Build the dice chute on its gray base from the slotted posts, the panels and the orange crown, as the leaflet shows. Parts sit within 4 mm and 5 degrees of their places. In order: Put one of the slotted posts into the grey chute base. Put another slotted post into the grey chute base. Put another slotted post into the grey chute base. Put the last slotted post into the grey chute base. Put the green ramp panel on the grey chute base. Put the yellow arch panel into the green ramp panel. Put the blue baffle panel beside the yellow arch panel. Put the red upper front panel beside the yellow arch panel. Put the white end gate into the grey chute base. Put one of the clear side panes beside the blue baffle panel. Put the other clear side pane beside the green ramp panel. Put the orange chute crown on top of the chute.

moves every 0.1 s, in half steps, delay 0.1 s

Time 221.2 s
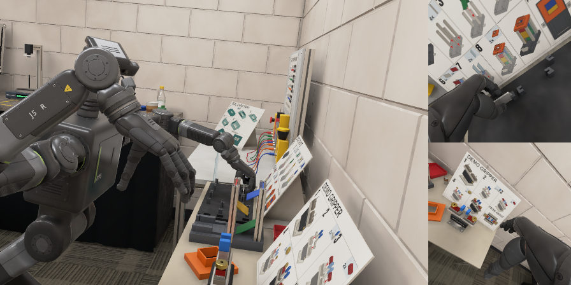C511 R480555415500600500599500490096t515488623i521606624m504606625r487607622l472604602e400556398 L544625627500600499401500512004t515465625i524447626m506446626r490460566l479461559e450565666

Lt501489497i499503498m500502498r500500498l500500498
Lt501486496i499504497m499503497r500500497l501500497
Li498505498
Lt501490497i498506498m499504498r500500497l501499497
L500492500r500500497
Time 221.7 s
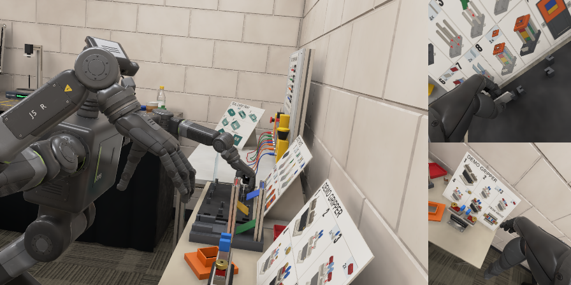C511 R480555415500600500599500490096t515488623i521606624m504606625r487607622l472604602e400556398 L543625627500600499401500512000t515461624i523447625m506447625r490460563l479461557e450565666

L502478501l500500498
L499460497r500500497l500500498
L496448489
L487454470r500499497l500499498
L474468445
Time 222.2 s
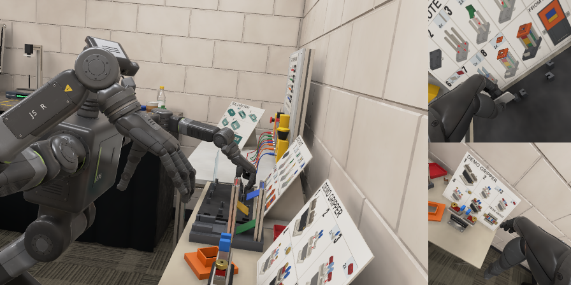C511 R480555415500600500599500490096t515488623i521606624m504606625r487607622l472604602e400556398 L543617626500600499401500512000t515461624i523448625m506447625r490460559l479460553e449564667

L464482418
L455486399501498498500t501490497r499499499l500499499
L451488389
L449488388e538486484
L451488389500502500500r500499499e546484479
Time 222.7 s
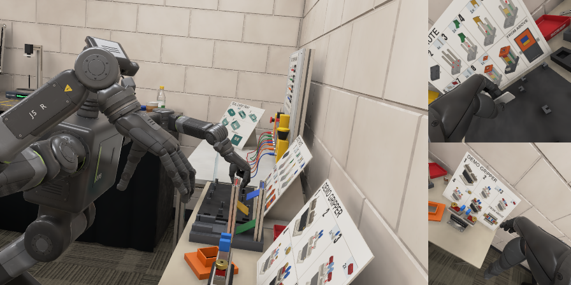C511 R480555415500600500599500490096t515488623i521606624m504606625r487607622l472604602e399556398 L533613604501600500401501511000t515461624i523448625m506447625r490459557l478459551e455563664

L449486388e558482469
L451486389498500499500e565484461
L451488389e575482450
L450488391e579478439
L449486388501500498500
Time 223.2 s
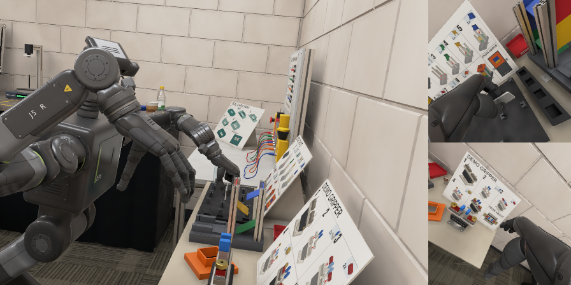C511 R480555415500600500599500490096t515488623i521606624m504606625r487607622l472604602e399556398 L519610574502600499401502511000t515461624i523448625m506447625r490458556l478458551e471559654

L449486388
L449488388
L450488391498502499500e578476388
L451486393e569476384
L453492403e556476387
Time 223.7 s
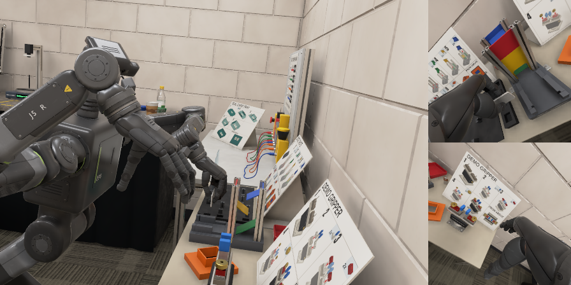C511 R480555415500600500599500490096t515488623i521606624m504606625r487607622l472604602e399556398 L508607549504600499401504512000t515461624i523448625m506447625r490458556l478458551e491553629

L461496420e542490399
L473510442e529502423
L483524469e517514451
L494530489
L496524498498500499500
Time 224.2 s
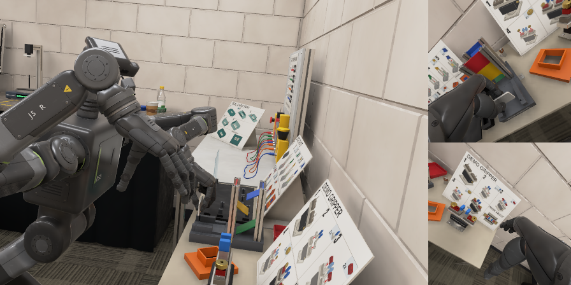C511 R480555415500600500599500490096t515488623i521606624m504606625r487607622l472604602e399556398 L501610534504600499401504512000t515461624i523448625m506447625r490458556l478458551e497553613

L499512502
L499506502t500490497m500503499r500499499
hold
L499502502
hold
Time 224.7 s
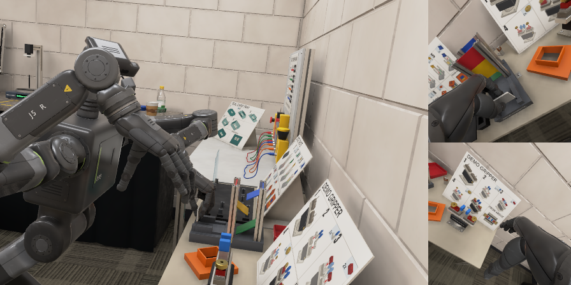C511 R480555415500600500599500490096t515488623i521606624m504606625r487607622l472604602e399556398 L501613533504600499401504512000t514461624i523448625m506446625r490457556l478458551e498555612

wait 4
L498498504
hold
hold
hold
L497500501503494499500
L495502498504490500500
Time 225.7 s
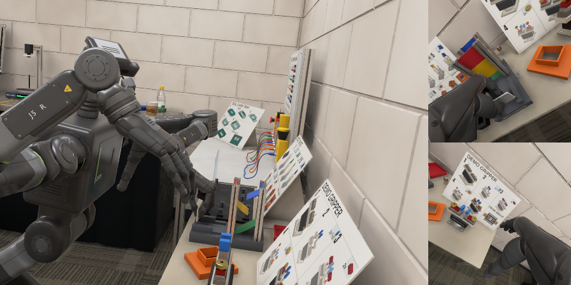C511 R480555415500600500599500490096t515488623i521606624m504606625r487607622l472604602e399556398 L501613534504600499401505511000t514461624i523448625m506446625r490457556l478458551e498555612

L495502498504490500500
hold
L498500504
hold
hold
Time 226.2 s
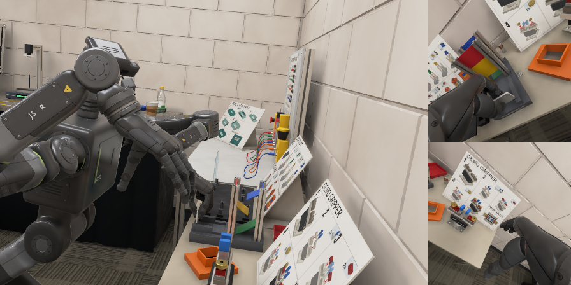C511 R480555415500600500599500490096t515488623i521606624m504606625r487607622l472604602e399556398 L500613533504600501400504506000t514461624i523448625m506446625r490457556l478458551e499555609

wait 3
L501500503
L500500504
L500502504
L498502504
L499506502
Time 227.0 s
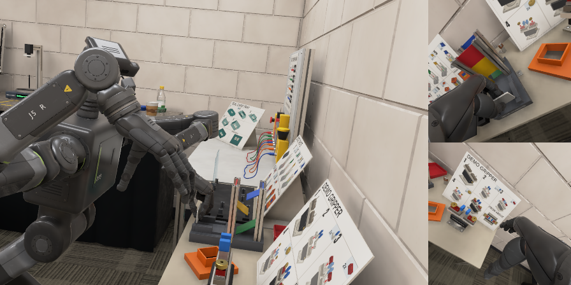C511 R480555415500600500599500490096t515488623i521606624m504606625r487607622l472604602e399556398 L500614534504600501400504507000t514461624i523448625m506446625r490457556l478458551e499556609

L499506502
L499506502
L499504502
hold
hold
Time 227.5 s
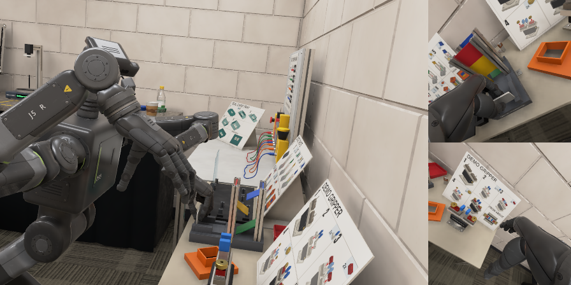C511 R480555415500600500599500490096t515488623i521606624m504606625r487607622l472604602e399556398 L500615533504600501400504507000t514461624i523447625m506447625r490457556l478458551e499556609

hold
L499494502
L499490502
L499488502
L498490504
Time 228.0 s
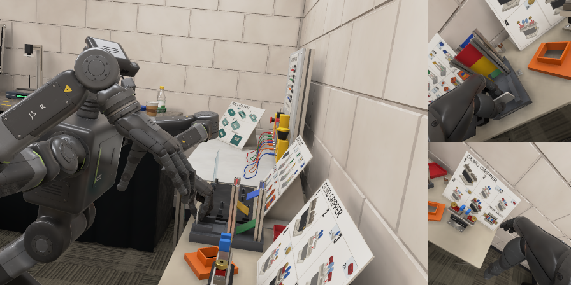C511 R480555415500600500599500490096t515488623i521606624m504606625r487607622l472604602e399556398 L500614533505600501400504507000t514461624i523448625m506446625r490457556l478458551e499556609

hold
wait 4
L500500500498500499500
hold
L500502500497502501500
L499506502
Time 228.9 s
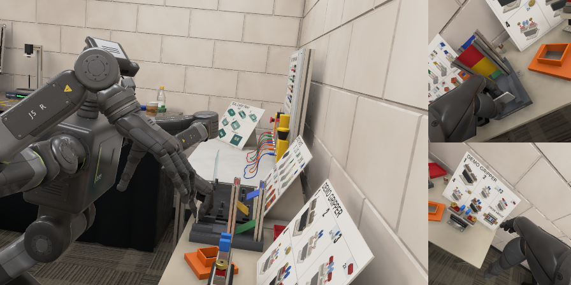C511 R480555415500600500599500490096t515488623i521606624m504606625r487607622l472604602e399556398 L501614533505600501400505507000t514461624i523448625m506446625r490457556l478458551e499556609

L499508502
L499506502
L499502502
L499502502
hold
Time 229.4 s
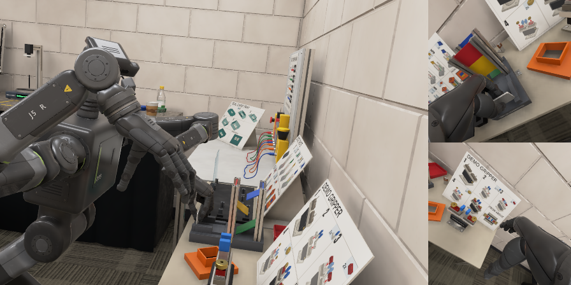C511 R480555415500600500599500490096t515488623i521606624m504606625r487607622l472604602e399556398 L501616533504600500400504507000t514461624i523448625m506446625r490457556l478458551e499557610

hold
hold
L499504502t501490496m500505497
L499512502
L499516502
L499514502e502502496
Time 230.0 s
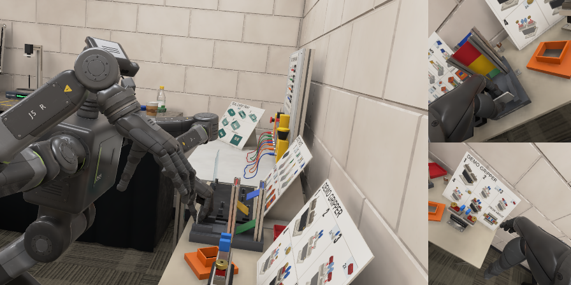C511 R480555415500600500599500490096t515488623i521606624m504606625r487607622l472604602e399556398 L501617533504600500400504507000t514461624i523448625m506447625r490457556l478458551e499559610

hold
L499502502t501492498i500504499m500503499
Lt500497499i500501499m500501499
Lt500501500i500499500m500499500
Lt500501500m500499500
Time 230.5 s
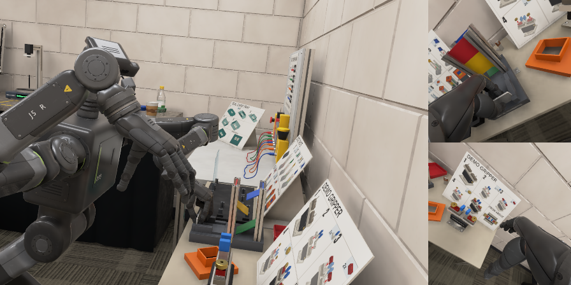C511 R480555415500600500599500490096t515488623i521606624m504606625r487607622l472604602e399556398 L501619533504600500400504507001t514462624i523447625m506446625r490457556l478458551e499558609

Lt500502500i500498500m500498500
Lt500502500i500497500m500498500
Lt500505500i500493500m500495500r500501501l500501501
Lm500495500r500501502l500501504
Lr500502506l500501503
